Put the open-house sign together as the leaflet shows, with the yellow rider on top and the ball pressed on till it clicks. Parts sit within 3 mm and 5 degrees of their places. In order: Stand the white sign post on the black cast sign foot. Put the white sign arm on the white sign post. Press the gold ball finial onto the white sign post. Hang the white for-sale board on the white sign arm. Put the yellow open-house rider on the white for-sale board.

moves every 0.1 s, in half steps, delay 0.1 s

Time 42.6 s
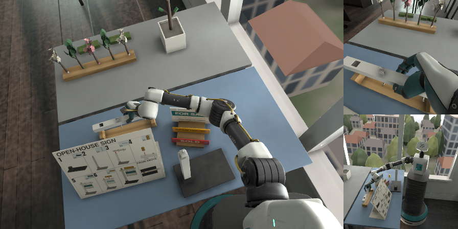C562 R421754382450584479469506595025t515526624i523566626m507566626r490541557l479541552e533714361

Rr499501499
Rr500502499
hold
hold
R502486498e500494500
R502472498e500482498
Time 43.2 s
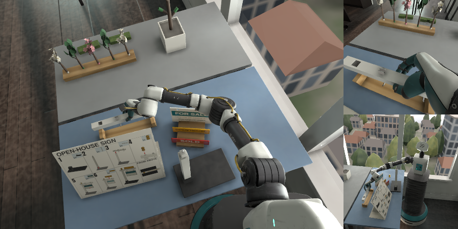C562 R421753382450584479469506595025t515526624i524566625m506566626r490543556l478541551e533714361

R502454498e500468496
R504444498e500458496
R504440498e500454496
R502440498e500454496
R502446498e500456494
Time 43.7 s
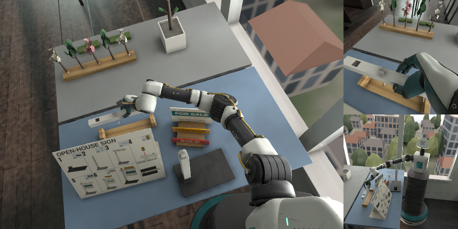C562 R421741382450584479469506595025t515526624i524566625m506566626r490543556l478541551e533704360

R502448498e500456494
R502450498e500456494
R502450498e500456494
R502452498e500456496
R502450498e500456496
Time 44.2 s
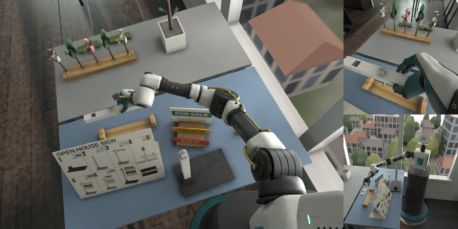C562 R421728382450584479469506595025t515526624i524566625m506566626r490543556l478541551e533693359

R502452496e500456496
R502452496e500456496
R502454496e500456496
R502462498e500460496
R502478498e500474496
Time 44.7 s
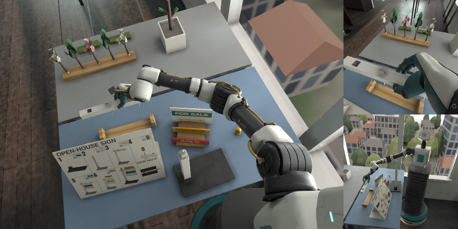C562 R421719382450584479469506595025t515526624i524566625m506566626r490543556l478541551e532683358

hold
hold
hold
hold
hold
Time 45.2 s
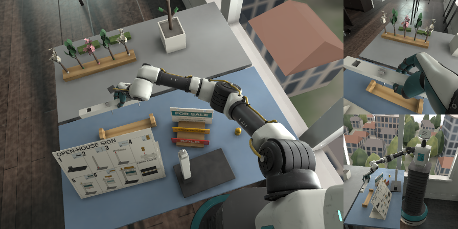C562 R421719382450584479469506595025t515526624i524566625m506566626r490543556l478541551e532682358

hold
B496504495
B491511486
R508492495 B484520475
B479527466
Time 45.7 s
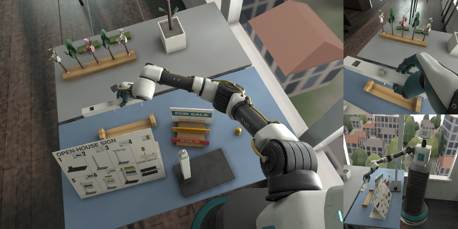C562 R432719384449584481474506596025t515526624i524566626m506566626r490543556l478541551e541681355

B473534458
B470540452
B466545445
B464548441
B463550439
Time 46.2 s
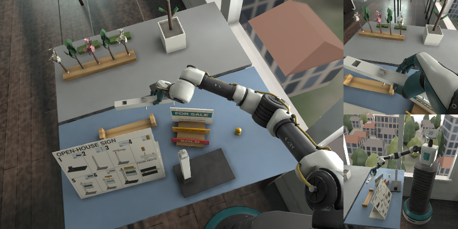C562 R472718383446584490490506599025t515526624i524566626m506566626r490543556l478541551e576681336

B463550439
B463549440
B464548441
B467544446
B471538453
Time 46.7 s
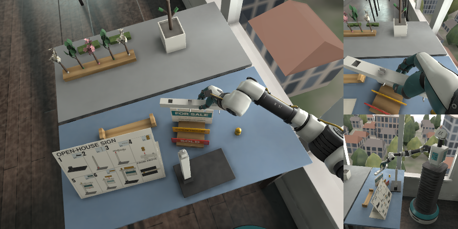C562 R521718372445583501511506599025t515526624i524566625m506566626r490543556l478541551e613682305

B475532460
Rt503520494l500501500 B480525469
R495500503 B486517478
B492509488
hold
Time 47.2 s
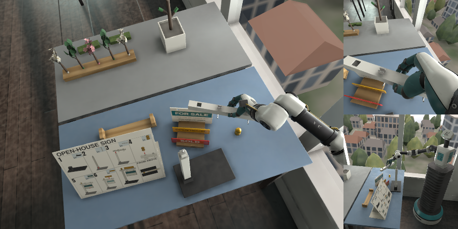C562 R544718364445584507522506597025t516526624i524566626m506566626r490543556l478542551e628682287

hold
hold
hold
hold
hold
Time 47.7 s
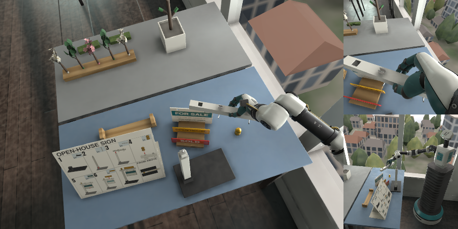C562 R543719365446584507521506597025t516526624i524566626m506566626r490543556l478542551e628682287

hold
hold
hold
hold
hold
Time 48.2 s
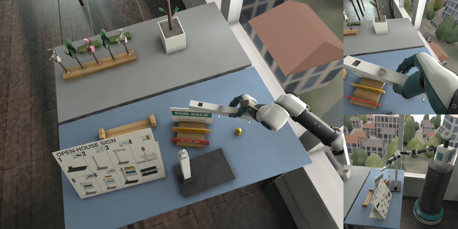C562 R544718365446584507522506597025t516526624i524566626m506566626r490543556l478542551e628682287

R491472484502494499500
R480448470502490499500
R465416453503482498500
R455396439502478499500
R451382429502474499500
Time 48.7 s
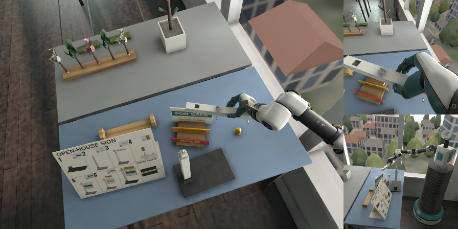C562 R538705357446584503512504599025t516526624i524566626m506566626r490543556l478542551e628678289

R451376425502472499500
R454374420503470498500
R457374416505470497500
R460376411508470494500
R464376408512468492500
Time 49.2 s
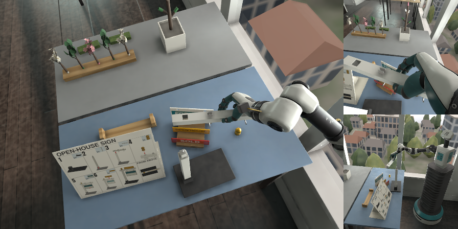C562 R527674336450586493486500599025t516526624i524566626m506566626r490543556l478542551e621674292

R468384403521466485500i498489496
R473398404532466480500
R483444419537472479500
R490492444533480485500
R497530471520490491500
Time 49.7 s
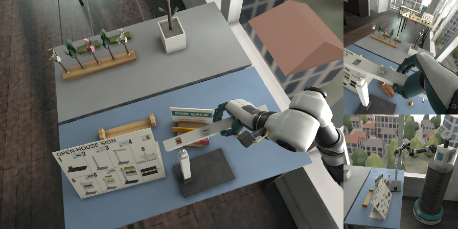C562 R522660319462593504464481591025t516526624i523566625m506565625r490543556l478542551e608674292

R501538487
R502526496
hold
hold
hold
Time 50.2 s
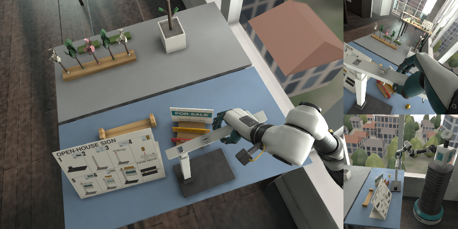C562 R522665318464593507462478590025t516526624i523566625m506565625r490543556l478542551e610677291

hold
hold
Rt501519494i499489497
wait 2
R499504496499496498500
R499512496
R501518497501496497500
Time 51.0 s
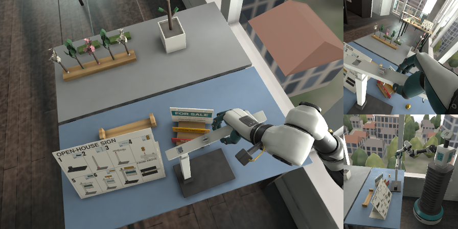C562 R522667318464593506460479589025t516526624i523566625m506565625r490543556l478542551e611677291

R502516496
R502510496
R499506496
hold
R501498497
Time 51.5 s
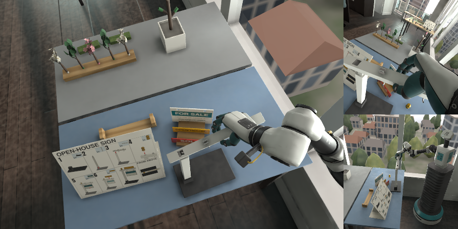C562 R522670318465593506460479589025t516526624i523566625m506565625r490543556l478542551e613678290

R503496501
R505496504
R506498508497500502500
R508502512492500503500
R509510516486500507500
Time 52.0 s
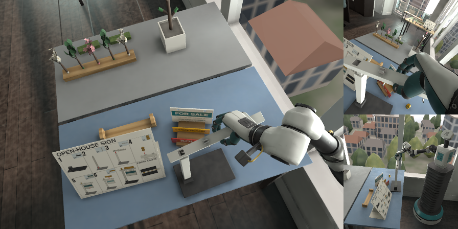C562 R523671320464593504460481589025t516526624i523566625m506565625r490543556l478542551e615677291

R508520519478500510500
R508524519472500512500
R507524514470500513500
R505522507474500511500
R503520501480500509500
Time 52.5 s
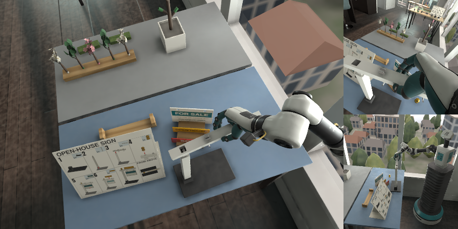C562 R524676323456589486461495592025t516526624i523566625m506565625r490543556l478542551e623674292

R500514493486500505500
R499510491492500503500t500519495
R498504489
hold
hold
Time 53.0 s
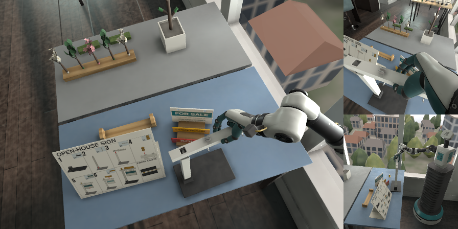C562 R524680322453586478461502592025t515525624i523565625m506565625r490543556l478542551e625675291

hold
R501502494499502498500
R503510491497504499500
R503516491
R504516495
R501512497
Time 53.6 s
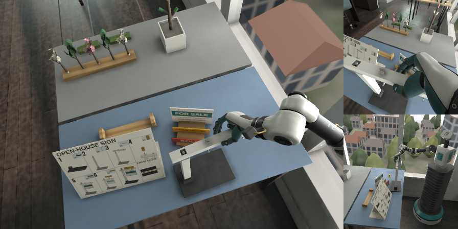C562 R525683321453586478462503593025t515525624i523565625m506565625r490543556l478542551e627675291

R501510497499500503500
R501508497
R501506497499500503500t502520494i499490497
hold
hold
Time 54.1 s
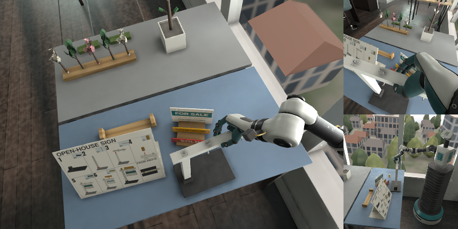C562 R525686321452585478462503593025t515525624i523565625m506565625r490543556l478542551e629675290

hold
Rt501510498i500495499m500495499
Rt500499500i500499500m500499500
Rt500498500i500502500m500502500
Rt500496500i500504500m500504500
Rt500491500i500512500m500513500r500499502l500499501
Rt500488500i500515500m500514500r500500504l501498505
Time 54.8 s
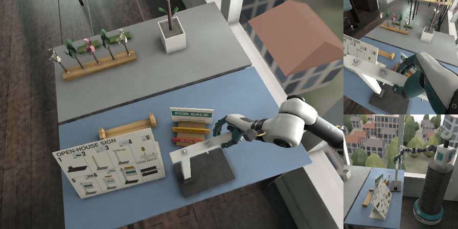C562 R525686321452585478462503593032t515522624i523569625m506569626r490543556l478542551e629675290

R501498497t500492500i500511500r500499504l500499503
Rr500497504l501498505
Rr500497504l500499504
Rr500499504
Rr500501503
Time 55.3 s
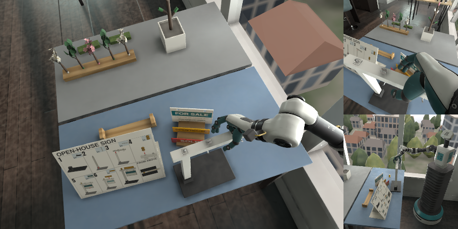C562 R525686321452585478462503593054t515512624i523582625m506581626r490540563l478539558e629675290

Rr500500502l501500501
Rr500500502
hold
Rl500500501
R501492497t500494500i500506500m500506500
R504472499t500489500i500511500m500511500
R512448504498502501500
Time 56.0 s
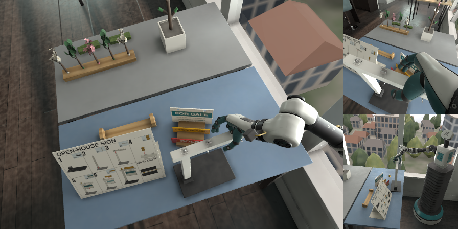C562 R525685321452585478462503593065t515507624i524587626m506587626r490540566l479539560e629675291

R520426511492506503500
R526420516483512504500
R528428527468524507500
R530448533454534510500
R528470537446540513500
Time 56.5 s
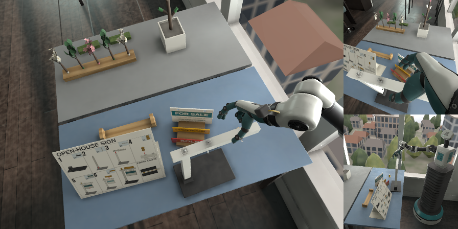C562 R531669327444577469476520595076t515501624i524592625m506592626r490540566l479539560e629667293

R525482536443542512500
R523492537443544512500
R522498536440544512500
R522504536440544512500
R521508534442544511500
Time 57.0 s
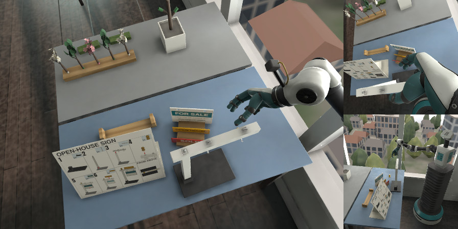C562 R537667337422550461505566575076t515501624i524592625m506592626r490540566l479539560e628665294

R521512534442542511500
R520514532442542511500
R520516532442542511500
R519518531442544511500
R519518531442544511500
